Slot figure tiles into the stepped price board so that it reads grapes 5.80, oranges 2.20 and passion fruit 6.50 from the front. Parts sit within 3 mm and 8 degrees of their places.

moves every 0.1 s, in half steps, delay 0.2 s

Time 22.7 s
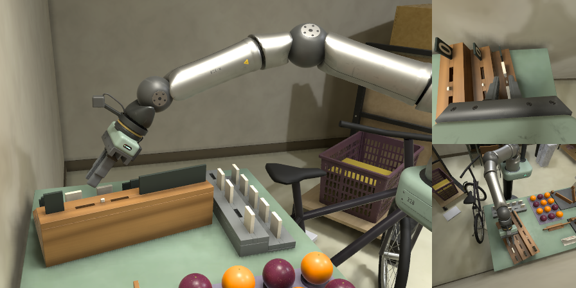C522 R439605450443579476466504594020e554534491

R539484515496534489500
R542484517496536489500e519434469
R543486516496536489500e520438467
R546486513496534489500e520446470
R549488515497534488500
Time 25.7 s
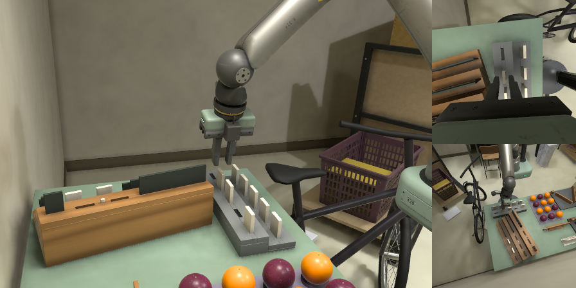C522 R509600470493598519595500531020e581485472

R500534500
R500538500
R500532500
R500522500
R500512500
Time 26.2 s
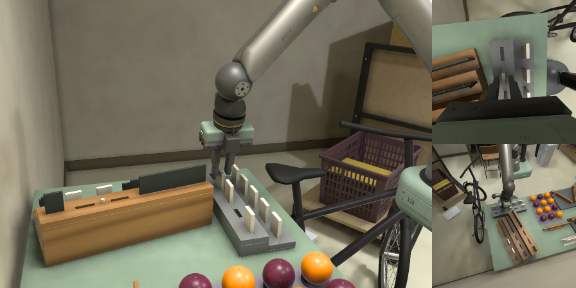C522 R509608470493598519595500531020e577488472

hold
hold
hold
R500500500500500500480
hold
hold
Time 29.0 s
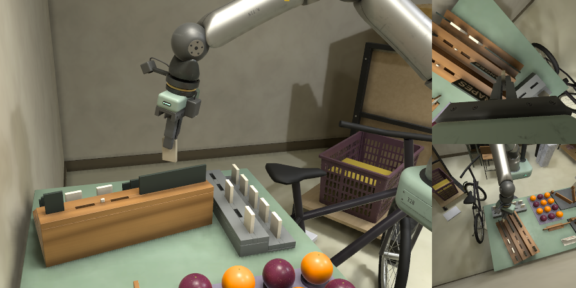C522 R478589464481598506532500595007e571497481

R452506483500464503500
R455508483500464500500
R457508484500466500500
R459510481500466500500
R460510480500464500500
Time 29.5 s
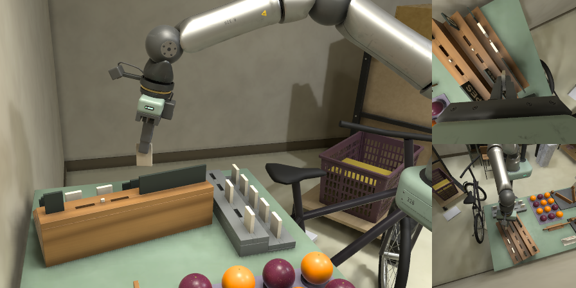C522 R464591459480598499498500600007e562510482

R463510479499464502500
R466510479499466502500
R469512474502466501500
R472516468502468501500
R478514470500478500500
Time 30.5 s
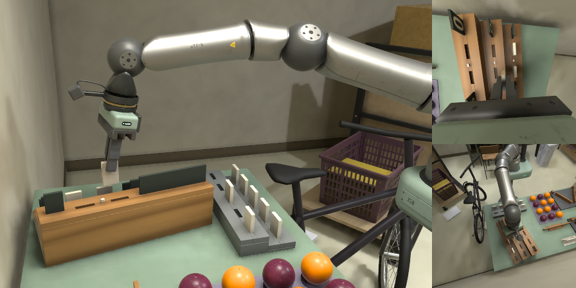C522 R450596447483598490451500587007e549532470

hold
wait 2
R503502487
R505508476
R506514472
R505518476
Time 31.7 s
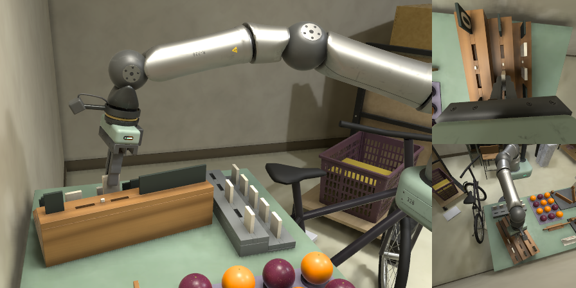C522 R452601441483598490451500587007e549532470

R500518500
hold
R500504500
hold
hold
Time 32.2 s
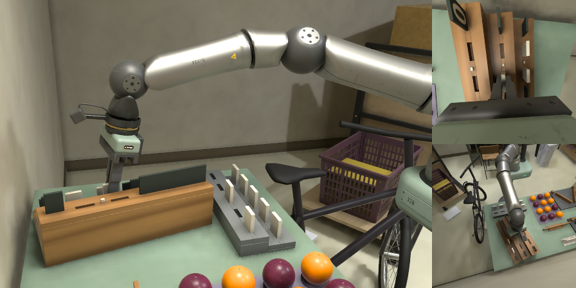C522 R452606441482598490451500587007e548534470

R500502500500500500513
hold
hold
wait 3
R504480501
R510458503500502500500
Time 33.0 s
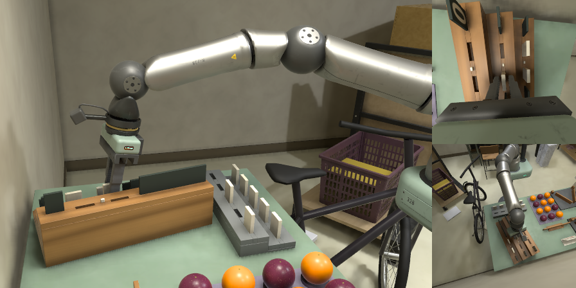C522 R452606441482598490451500587020e548534470

R524444508500510503500
R536446512502518504500
R540456513504526508500
R539472512503530510500
R539480512503534510500
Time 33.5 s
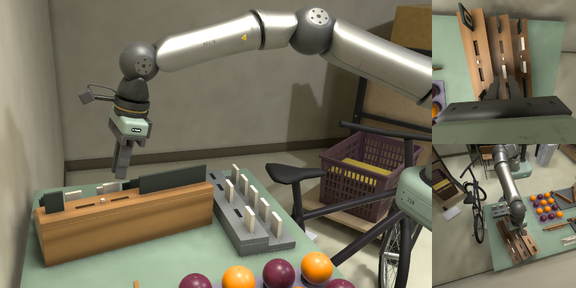C522 R457595442480598492458499591020e553522475

R540482513505536509500
R543482510505534509500
R544484511503534510500
R546488515503536510500
R549490515505536509500
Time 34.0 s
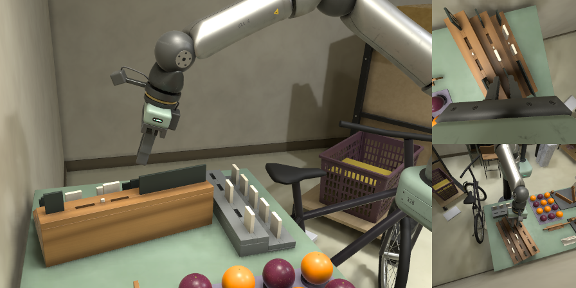C522 R468589446469595504489492599020e565503476

R550490513505534509500
R552492515504534511500
R555496514504536511500
R555496514504536508500
R553498516504536508500
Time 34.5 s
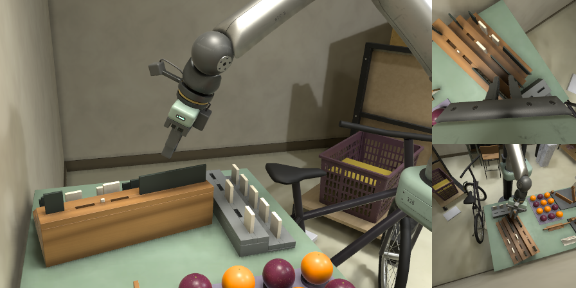C522 R482586450463591519524489597020e576488468

R553500516504536511500
R555502514504536511500
R555506514505536509500
R553508513505536509500
R551508512504534511500
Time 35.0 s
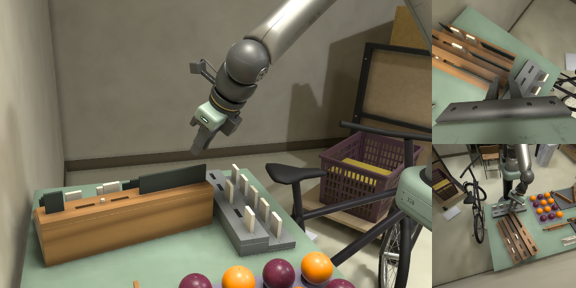C522 R497586454464586535556490582020e585480459

R550510513503534510500
R547514514504536508500
R546516513505536509500
R545520510505536509500
R548526509503534510500
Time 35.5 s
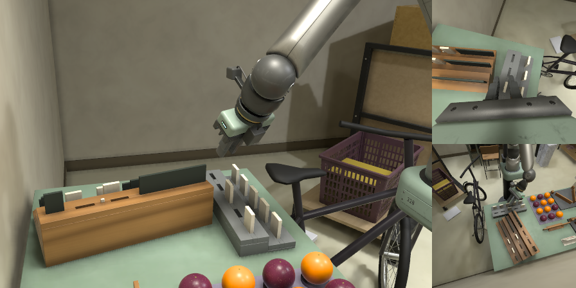C522 R511589458470582550581494558020e589477453

R549536512503530510500
R545548510504520505500
R537558508502510501500
R520552503
R509536502
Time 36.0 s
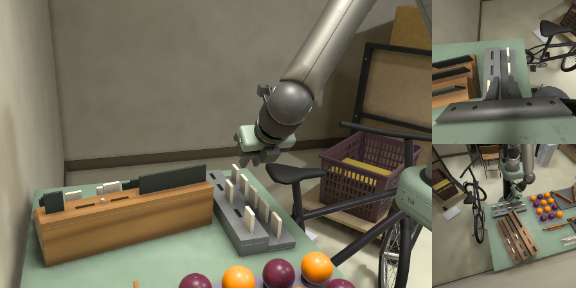C522 R524598461479577560594500533020e586479449

R501520498500500500500
R500506500
hold
hold
R500512500
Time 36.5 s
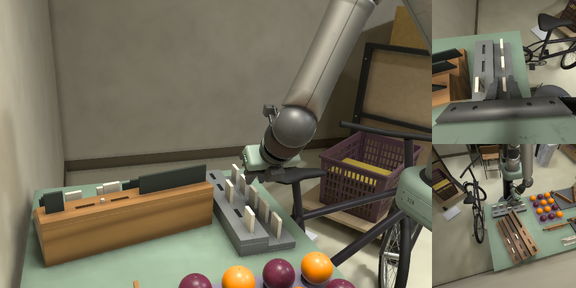C522 R527606462480577560595500531020e581483447

R500524500
R500534500
R500538500
R498532499
R500522500
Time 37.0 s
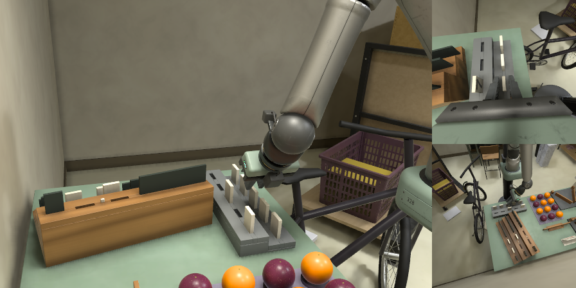C522 R527611462480577560595500531020e577486446

R500512500
hold
hold
hold
R500500500500500500480
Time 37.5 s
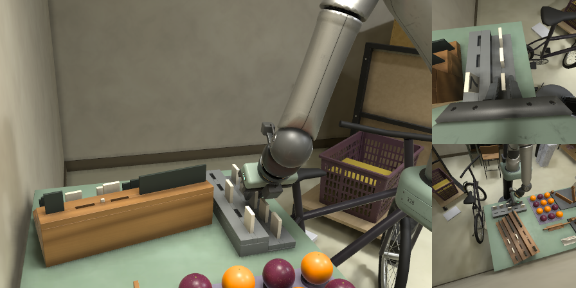C522 R527616462480577560595500531020e574489445

hold
hold
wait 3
R500480500
R498458499
R490440500501494498500
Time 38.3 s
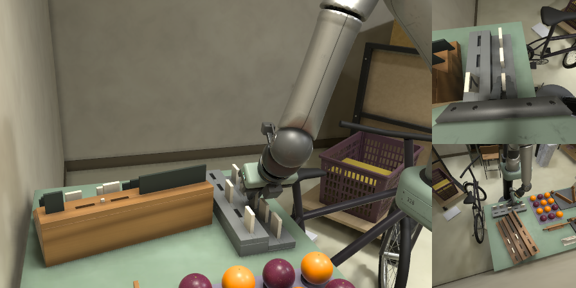C522 R527616462480577560595500531007e574489445

R477430500500488497500
R470438500499480494500
R463452499500470493500
R458462498499466492500
R458466498499466492500
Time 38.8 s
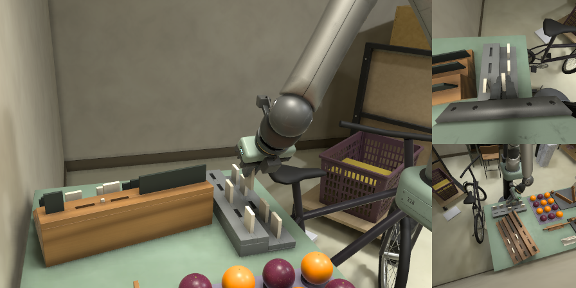C522 R523601462477578558592498540007e584481448

R452472496498466493500
R449476494498466493500e506496525
R448478495496466495500
R444482495495464496500
R440484492495464496500
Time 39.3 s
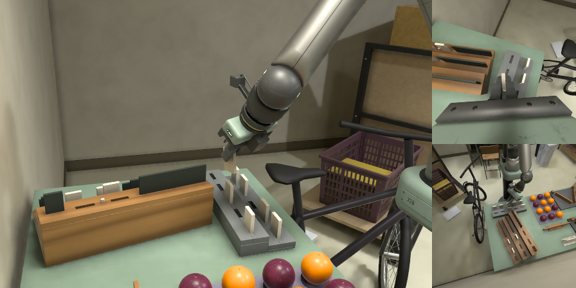C522 R510592460465581548573492568007e588478454

R440486492497466498500
R439488491496466499500
R436492488496464499500
R436496488494464501500
R436496488494464501500
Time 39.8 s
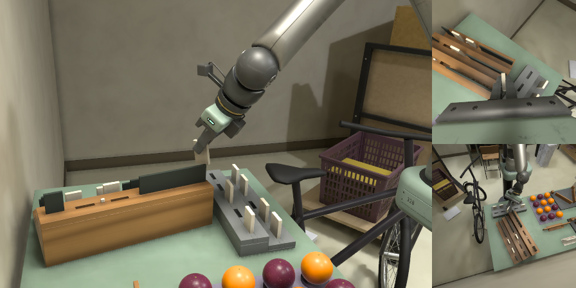C522 R494587458455584531546493588007e586479460

R437498487496464502500
R435502486495466504500
R437504484495466504500
R438506483496464505500
R438508483495464506500
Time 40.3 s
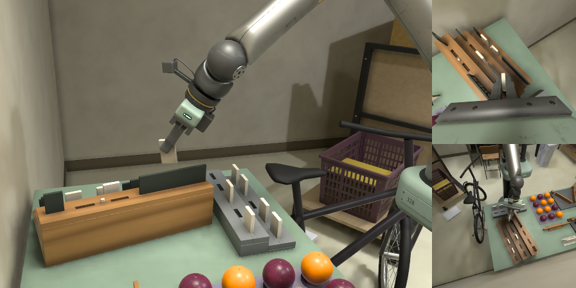C522 R476587455447584510514497599007e579487471

R439510481495464506500
R440512479497466508500
R441514478498466509500
R443516476498464509500
R443518479497466508500
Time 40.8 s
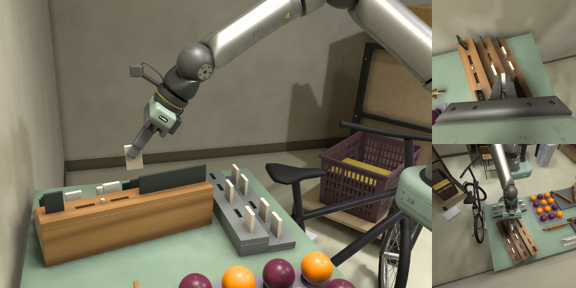C522 R458589449443582488480501598007e568503486

R444522477498472506500
R445524476498478506500
R459522478499488504500
R473516486
R486506492502498501500
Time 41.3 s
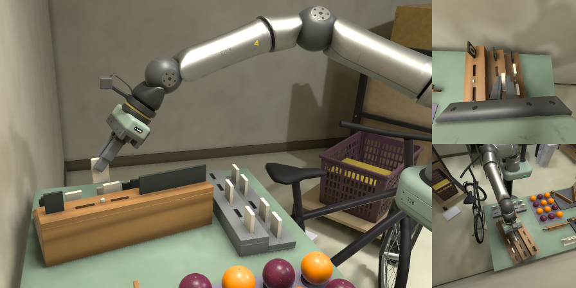C522 R443595443445578470453501588007e557527492

hold
hold
hold
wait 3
R493504482
R487508467
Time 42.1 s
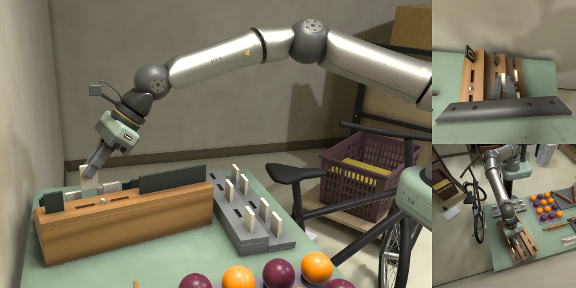C522 R439597441445577469451500587007e554532489

R487514465
R489518469
R491520478
R494522488
R498518496
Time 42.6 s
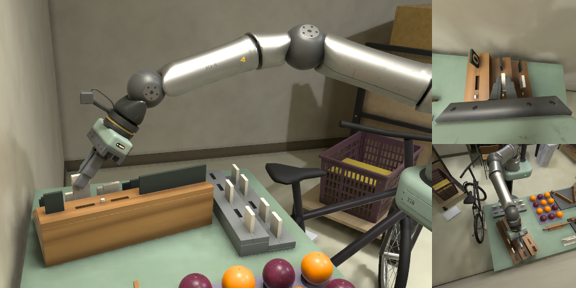C522 R436600433445577469451500587007e551535483

R501518498
R500518500
R500518500
R500510500
hold
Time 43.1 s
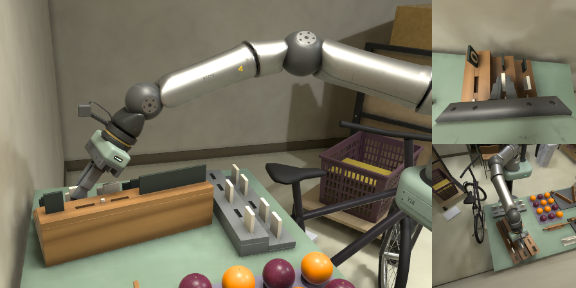C522 R436605432445577469451500587007e550538482

hold
R500502500500500500513
hold
hold
hold
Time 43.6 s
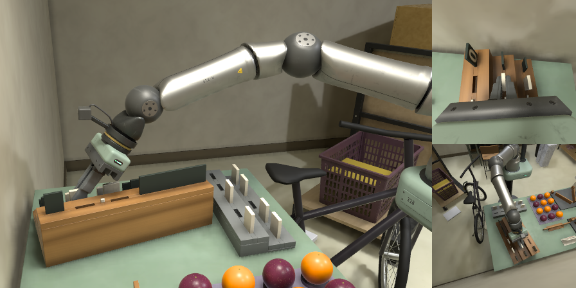C522 R436606432444577469451500587020e550538482

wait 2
R509482505
R520464510500502500500
R536452512500508500500
R545450510500516500500
R547458508500524500500
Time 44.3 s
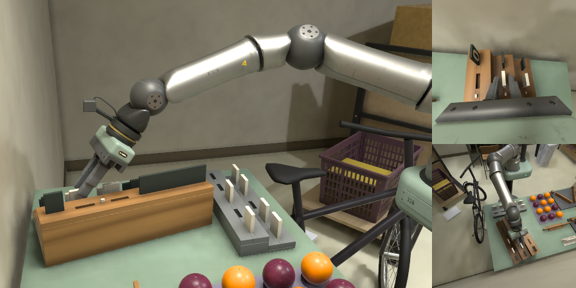C522 R439601433444577470453500588020e552534484

R545472507501532498500
R542480504501536498500
R543480503500536500500
R545484504498536499500
R547486501498536499500
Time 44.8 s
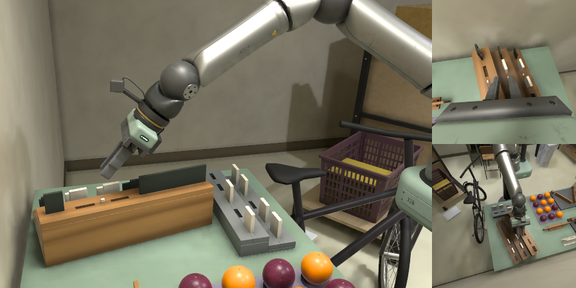C522 R451592435438577487478499598020e561509478

R548488499500536500500
R551488499500538500500
R551490499501538498500
R554492499501538498500
R555496497500538500500
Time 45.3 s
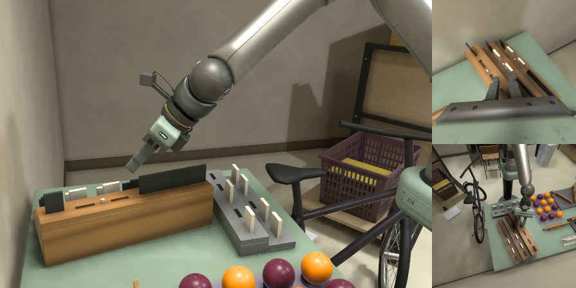C522 R465588436437577508513500599020e571491457

R556498495500536500500
R558500494501536498500
R558500494501536498500
R558500494500536500500
R558504494500538500500
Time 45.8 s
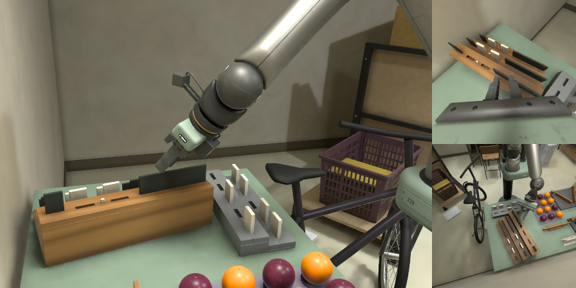C522 R481587435444577530546500589020e578485446

R555506494500538500500
R555506494501536498500
R556506493501536498500
R552508492500536500500
R550510493500536500500
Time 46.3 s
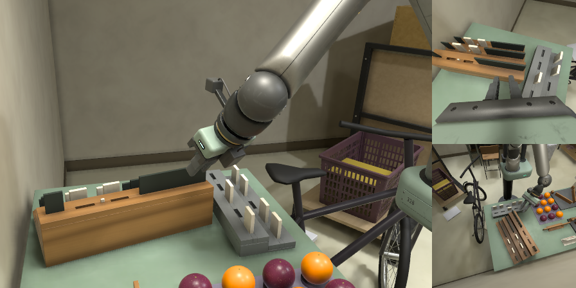C522 R497588433457577547574500567020e582483439

R552512492500536500500
R556516490501534498500
R560520488500530497500
R561530486498520499500
R557538485500510500500
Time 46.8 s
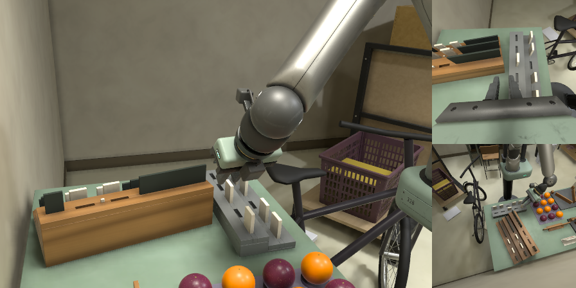C522 R512592431475577559592500538020e582485433

R536538490
R515530497
R504518501
hold
hold
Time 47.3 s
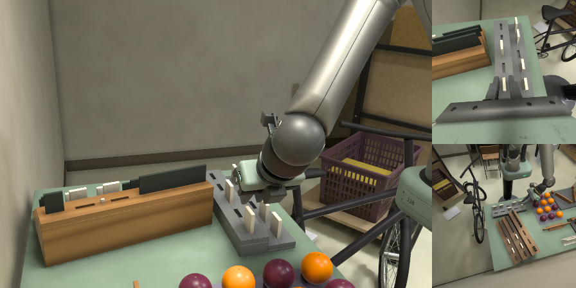C522 R523600429480577561595500531020e581486429

hold
R500510500
R500524500
R500534500
R500538500
R500532500
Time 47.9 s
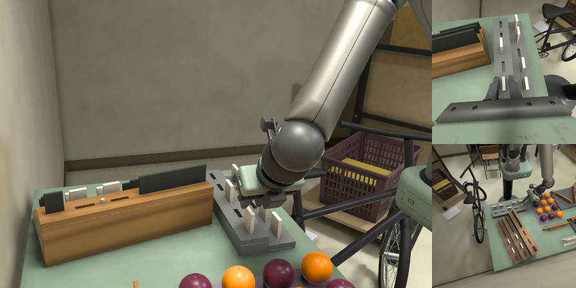C522 R522603428480577560595500532020e579488428

R500522500
R500512500
hold
hold
hold
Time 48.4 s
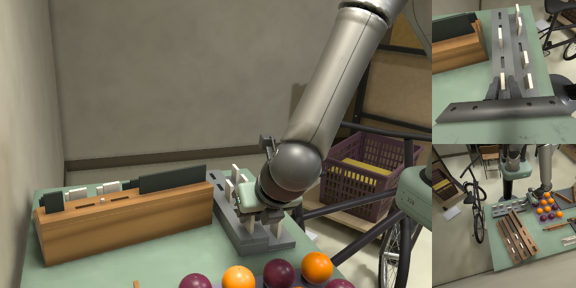C522 R522611428480577561595500532020e576492426

R500500500500500500480
hold
hold
hold
hold
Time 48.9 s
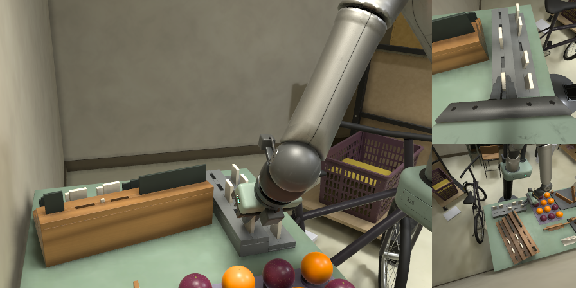C522 R522611428480577560595500532007e576492426

hold
R500480500
R497458500
R482442504500492500500
R466440504500482500500
R459448504500474500500
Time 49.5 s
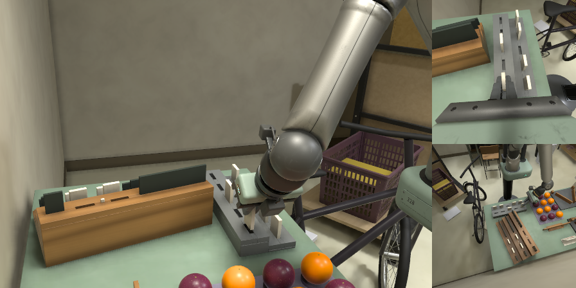C522 R522605428479577560595500533007e578490427

R456460504500468500500
R454470505500464500500
R452472503500464500500
R448472503500464500500
R445474503499464502500
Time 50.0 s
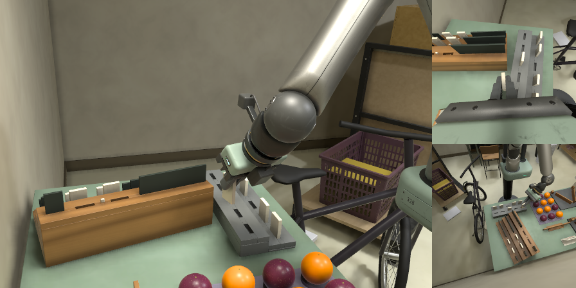C522 R510592430464577552582500558007e584483433

R444476505499464502500
R441478505500464500500
R439480504500464500500
R439482504499464502500
R438482503499464502500
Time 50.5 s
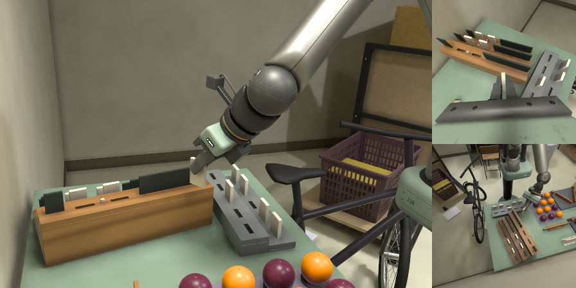C522 R494586431448577536557500582007e585481440

R438484503500464500500
R438486503500464500500
R439488504499464502500
R440492502499464502500
R443494499500464500500
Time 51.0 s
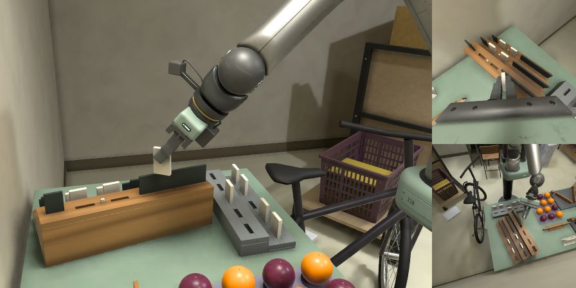C522 R476581431439577516525500597007e581483448

R446496499500464500500
R447498500500464500500
R450502499500464500500
R452504496499464502500
R458506496499464502500
